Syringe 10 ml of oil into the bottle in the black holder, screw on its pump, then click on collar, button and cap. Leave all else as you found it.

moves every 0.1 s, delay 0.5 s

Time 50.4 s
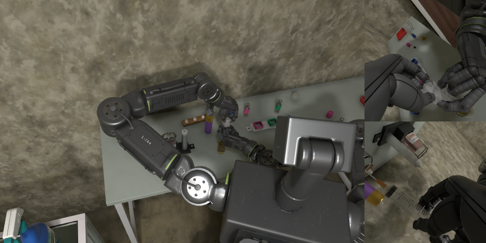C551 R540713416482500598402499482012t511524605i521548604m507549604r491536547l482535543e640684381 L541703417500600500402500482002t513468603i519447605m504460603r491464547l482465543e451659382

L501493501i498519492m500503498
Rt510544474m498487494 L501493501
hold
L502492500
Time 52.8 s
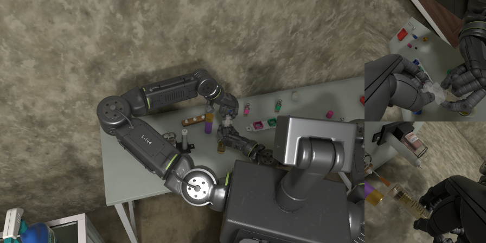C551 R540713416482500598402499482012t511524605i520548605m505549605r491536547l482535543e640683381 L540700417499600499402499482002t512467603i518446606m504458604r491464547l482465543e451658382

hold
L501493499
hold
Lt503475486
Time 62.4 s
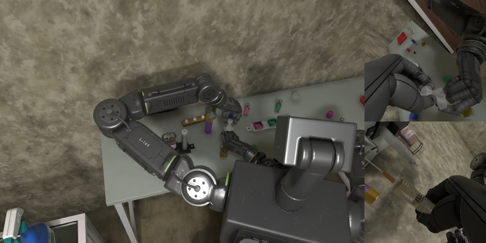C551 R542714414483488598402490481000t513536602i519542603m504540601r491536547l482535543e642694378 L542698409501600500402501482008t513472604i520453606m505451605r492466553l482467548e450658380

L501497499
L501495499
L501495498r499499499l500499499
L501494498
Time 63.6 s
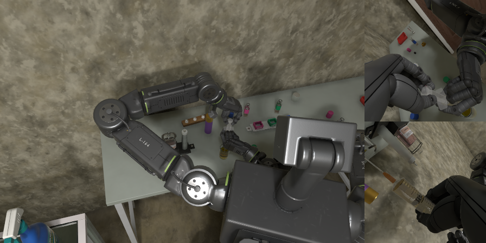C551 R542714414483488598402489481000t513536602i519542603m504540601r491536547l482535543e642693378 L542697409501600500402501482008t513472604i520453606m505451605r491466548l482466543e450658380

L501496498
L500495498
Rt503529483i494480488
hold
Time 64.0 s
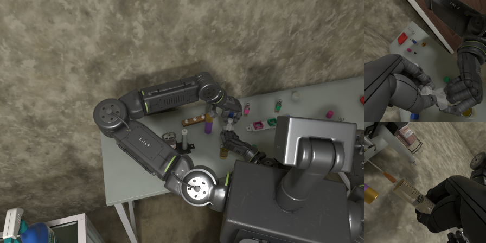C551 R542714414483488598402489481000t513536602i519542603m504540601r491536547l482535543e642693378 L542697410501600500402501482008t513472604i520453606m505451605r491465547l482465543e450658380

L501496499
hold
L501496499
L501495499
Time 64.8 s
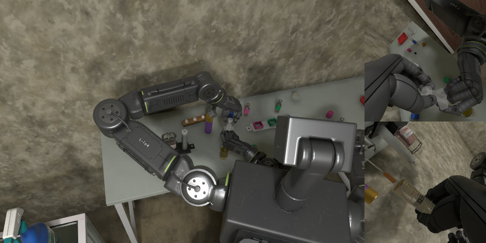C551 R542714414483488598402489481000t513536602i520542603m504540601r491536547l482535543e642693378 L542696410501600500402501482008t513472604i520453606m505450605r491465547l482465543e450658380

hold
hold
hold
hold
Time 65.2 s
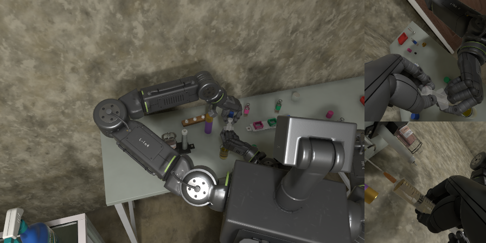C551 R542714414483488598402489481000t512536602i520542603m504540601r491536547l482535543e642693378 L542696410501600500402501482008t513472604i520453606m505450605r491465547l482465543e450658380

hold
L501496499
Le502494500
hold
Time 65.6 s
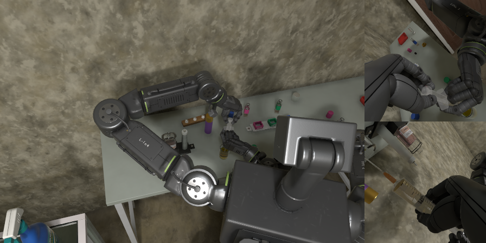C551 R542714414483488598402489481000t512536602i520542603m504540601r491536547l482535543e642693378 L542696409501600500402501482008t513472604i520453606m505450605r491465547l482465543e450658380

L501496498
hold
hold
hold
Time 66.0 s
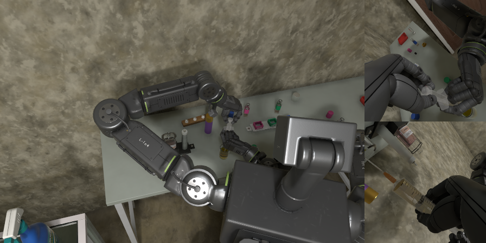C551 R542714414483488598402489481000t512536602i520542603m504540601r491536547l482535543e642693378 L542695410501600500402501482008t513472604i520453606m505450605r491465547l482465543e450658380

L501496499
L501495499t501483494r500499500
hold
hold
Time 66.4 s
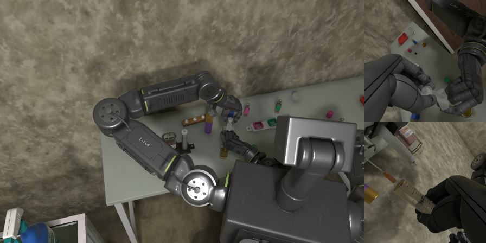C551 R542714414483488598402489481000t512536602i520542603m504540601r491536547l482535543e642693378 L542695409501600500402501482008t513472604i520453606m505450605r491465547l482465543e450657380

hold
L501496498
L501495498
hold
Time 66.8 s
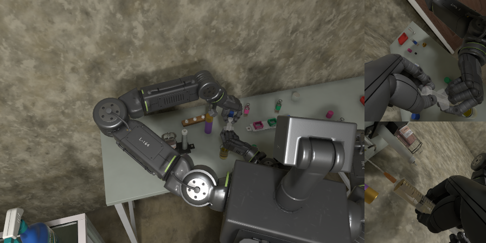C551 R542714414483488598402489481000t512536602i520542603m504540601r491536547l482535543e642693378 L542695410501600500402501482008t513472604i520453606m505451605r492464547l482465543e450657380

hold
hold
hold
hold
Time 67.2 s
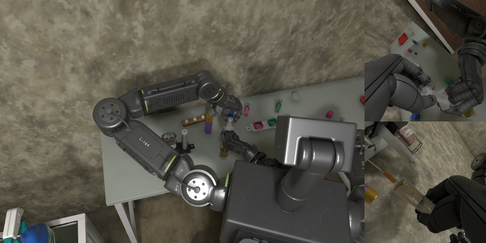C551 R542714414483488598402489481000t512536602i520542603m504540601r491536547l482535543e642693378 L542695410501600500402501482008t513472604i520453606m505451605r492464547l482465543e450657380

L501495499
hold
hold
hold
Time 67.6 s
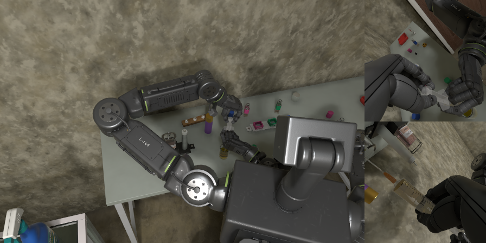C551 R542714414483488598402489481000t512536602i520542603m504540601r491536547l482535543e642693378 L542695409501600500402501482008t513472604i520453606m505451605r492464547l482465543e450657380

hold
hold
hold
hold
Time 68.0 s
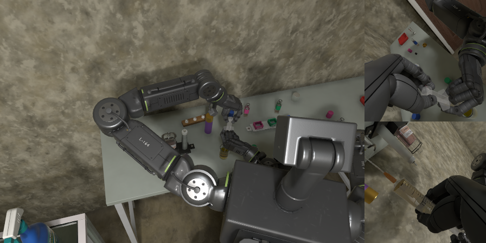C551 R542714414483488598402489481000t512536602i520542603m504540601r491536547l482535543e642693378 L542694410501600500402501482008t513472604i520453606m505451605r492464547l482465543e450656380

L501498498t500491497i499506498m500504498
L501501498t500501500i500501500m500501500
L500502498i500499500m500499500
Lt500501500i500498500m500498500
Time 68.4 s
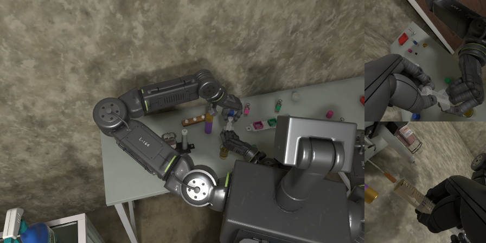C551 R542714414483488598402489481000t512536602i520542603m504540601r491536547l482535543e642693378 L542694410501600500402501482008t513472604i520453606m505451605r492464547l482465543e450656380

R501498499i494481489 Lt500501500i500497500m500497500
R501495498 L501497498t500502500i500497500m500497500
R501491498 L501492499t500508500i500490500m500492500r500500501l500501503
R501487498 L501486499t500511500i499486500m500489500r500502505
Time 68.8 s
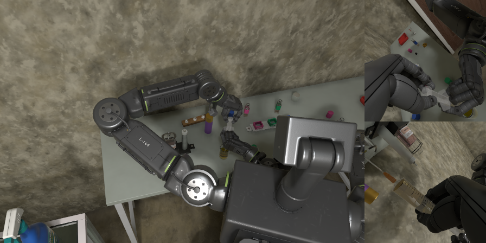C551 R542714414483488598402490481000t512536602i520542603m504540601r491536547l482535543e642693378 L542695410501600500402501482011t513474605i521452606m506450605r492464547l482465543e450657380

R501484499e501486503 L501479499t500508500r500501504l501502505
R501481499 L501473498l500501502
R500480499 L501469498r500501503l500500501
R500480498 L501468498i500500499l500500501
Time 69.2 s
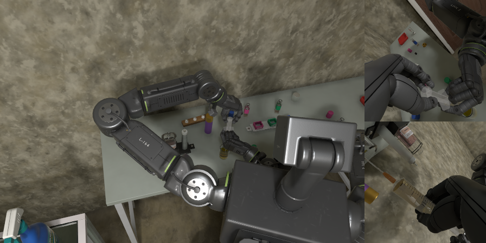C551 R542714414483488598402490481000t513536602i520542603m504540601r491536547l482535543e642693378 L542694409501600500402501482016t513476605i520449606m506447605r492464547l482465543e450657379

R501481498 L501471498r500501503
R501484499 L501474499
R501486499 L501481499l500500501
R500490499 L501486499r500500501l500500501
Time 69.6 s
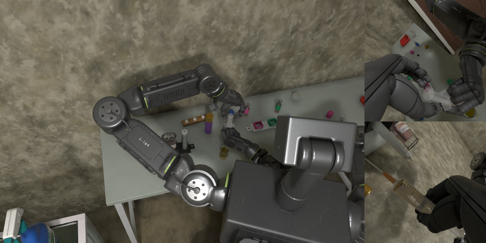C551 R542708414483488598402490481000t513536602i520542603m504540601r491536547l482535543e643689379 L542687410501600500402501482036t513485605i520436606m506437605r492465552l482467547e450655380

R501494499 Ll500500501
L501496498l501500501
hold
hold
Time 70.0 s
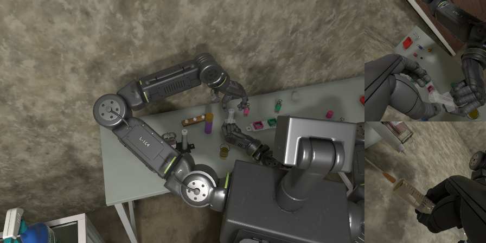C551 R542702414483488598402490481000t513536602i520542603m504540601r491536547l482535543e643685379 L542678410501600500402501482036t513485605i520436605m506436605r492467555l482467548e452652380

Ll500500501
hold
Lt513494500i501491500m500496501r500500501
Lt534478494i502471496m500483502r500500514l500501505
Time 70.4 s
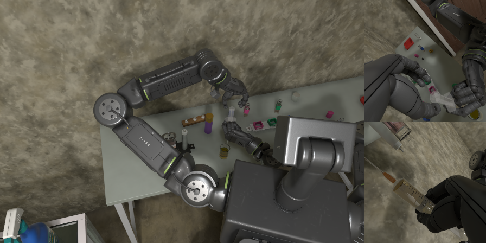C551 R542700414483488598402490481000t513536602i520542603m504540601r491536547l482535543e644684380 L542675409501600500402501482036t513485605i520436605m506436605r492467555l482467549e452650380

Lt544460481i502455486m499460498r497477541l497494524
Lt532447467i502457480m498449487r494434539l489465537
Lt502445461i501471481m498458483r494417514l483436520
Lt488462473r497436490l484440501
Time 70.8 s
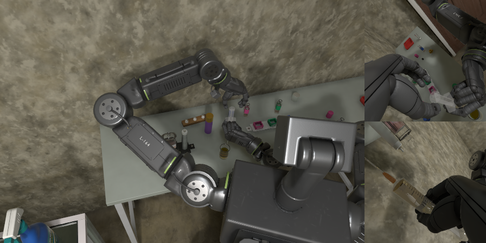C551 R542700414483488598402490481000t513536602i520542603m504540601r491536547l482535543e644684379 L542675409501600500402501482036t513485605i520436605m506436605r492467555l482467550e452650380

Lt489481485i500496496m500490491l494469492
Lt496498500i497509508m500501500r500492493l499490494
Lt498513509i492533522m499532514r500516510l501504503
Rm499490492 Lt491526513i492560523m500573504r503556512l507532509
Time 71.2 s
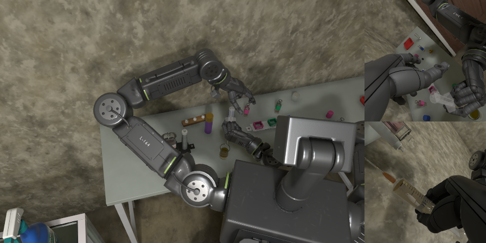C551 R542700414483488598402490481000t513536602i520542603m504540601r491536547l482535543e644684379 L542675409501600500402501482039t561441583i522389591m504391601r487428602l475452584e452650380

Rt504528483 Lt480535507i495567512m501579475r505579485l514560492
Rm499489491 Lt474537496i499546502m502553459r505562461l514556470
Ri494482489 Lt480525494r503529458l515528463
Rt504527483 Lt488515495l507505480
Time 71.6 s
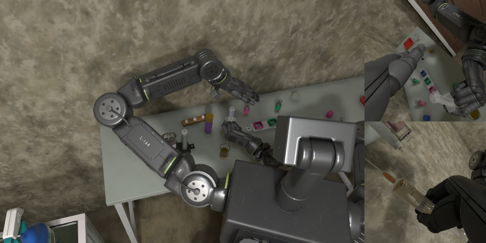C551 R542700414483488598402490481000t513536602i520542603m504540601r491536547l482535543e644684379 L542675409501600500402501482020t549415564i521386588m504378592r486383586l465404578e452650380

Lt495505498i500502499m500501496l501500493
R500498498 L501499499t499502498i500503499l501500497
R500494498t504527484e499492501 L500494499t498502499i500504499r500500499l500500497e501492499
R500486498t504526484m498490492e499484501 L500486499e500484499
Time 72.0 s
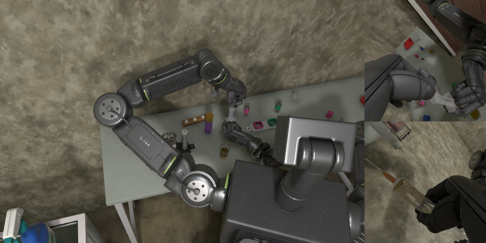C551 R542700414483488598402490481000t513537602i520542603m505540600r491536547l482535543e644684379 L542675409501600500402501482000t527452571i514454606m505462570r491464569l480466565e452650380

R501477499t503527484i494482490m499489491e500476500 L501477498e500475499
R501470498e501471500 L501470498i500501500e501471501
R501466499t503528484m499487491e501468500 L501466498e502469501
R501466498m499488491e501468500 L501466498e502470501
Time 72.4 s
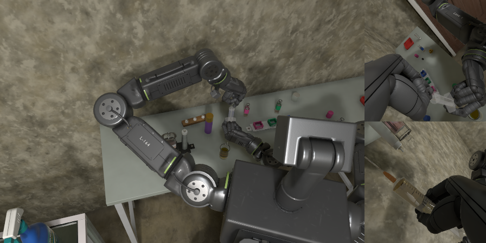C551 R542700414483488598402490481000t513537601i520542603m505540600r491536547l482535543e644684379 L542675410501600500402501482000t519461568i514457605m505463563r492466556l482467551e452650380

R501470499i494481489m499489492e501471500 L501470498e501472501
R501477498e500477500 L501478498e500475501
Re500486500 L501487499e500483501
hold
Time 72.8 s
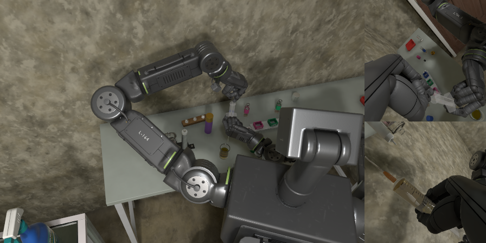C551 R542692414483488598402490481000t513537601i520542603m505540600r491536547l482535543e643677380 L542667410501600500402501482000t518463567i514460605m505463563r492466556l482467550e452643379

R501499499
hold
hold
L501499498
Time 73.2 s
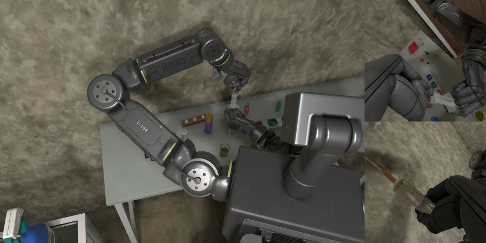C551 R542683414483488598402490481000t513537601i520542603m505540600r491536547l482535543e643667380 L542658409501600500402501482000t517463567i515461604m505463563r492466556l482467550e452634379

B500500501
B500503509
B499508525
B499514543
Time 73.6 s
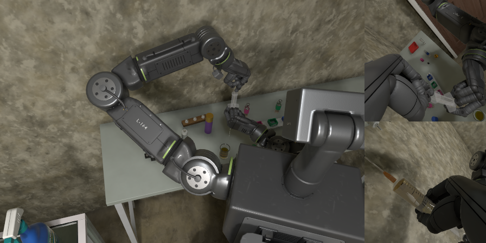C551 R542682414483488598402490481000t513537601i520542603m505540600r491536547l482535543e643665380 L542657410501600500402501482000t517463567i515461604m505463563r492466556l482467550e452632379

B498519557
B498522566
B498523569
B498522567
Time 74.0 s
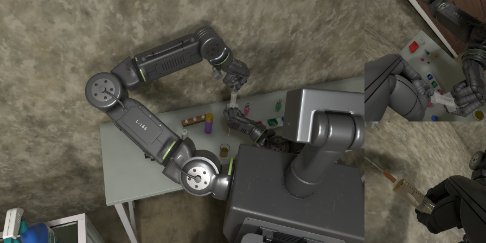C551 R540682413481488597403490480000t513537601i520542603m505540600r491536547l482535543e643665380 L540657409500600500402500480000t517463567i515461604m505463563r492466556l482467550e451632379

B498519559
B498515546
B499509529
hold
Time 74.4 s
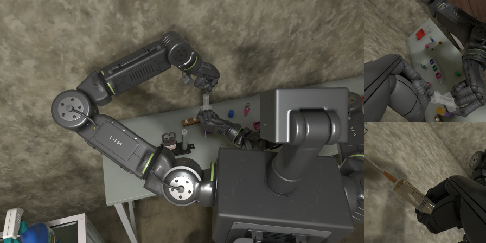C551 R514682410465488593407490464000t513537601i520542603m505540600r491536547l482535543e624665393 L515657406501600500406501465000t517463567i515461604m505463563r492466556l482467550e435632363

hold
hold
hold
hold
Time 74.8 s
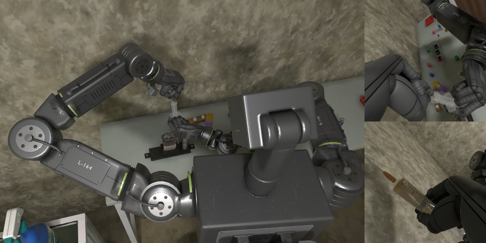C551 R491682403451488587414490450000t513537601i520542603m505540600r491536547l482535543e600665404 L492657399501600500413501451000t517463567i515461604m505463563r492466556l482467550e419631343

R497500501500499500500 L497500501500499500500
R497501506 L497502506500498500500
R497503513500497501500 L497503513500497500500
R496504518500496502500 L496505518500496500500
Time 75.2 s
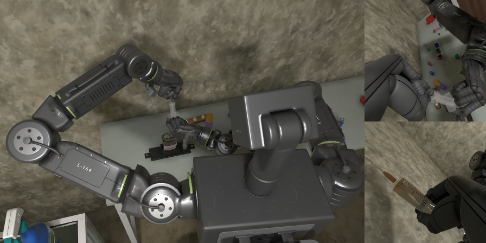C551 R491682403451488586414490449000t513537601i520542603m505540600r491536547l482535543e598665405 L492657399500600500414500450000t517463567i515461604m505463563r492466556l482467550e418631341

R493505523500495502500 L493506523500495501500
R490505525500494502500e502506499 L490508526500494501500
R489506526500494502500e500507499 L489508526501494500500
R490507525500494502500e498507499 L490508525501494500500
